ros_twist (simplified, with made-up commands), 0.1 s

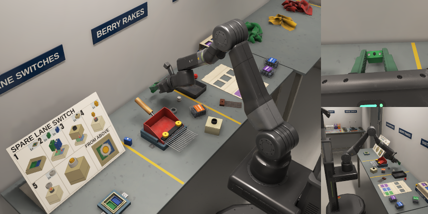R 745 -72 88, 82 6 -56, 8 -100 0, 33. Base. Camera -202 979 1183, 49 -57 -66, -76 -65 0

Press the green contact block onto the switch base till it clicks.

twist: {linear: {x: 0.043, y: 0.201, z: 0.125}, angular: {x: 0.00, y: -0.09, z: 0.47}}
gripper: {position: 0.001}
cmd_vel: {linear: {x: 0.000, y: 0.000}, angular: {z: 0.00}}
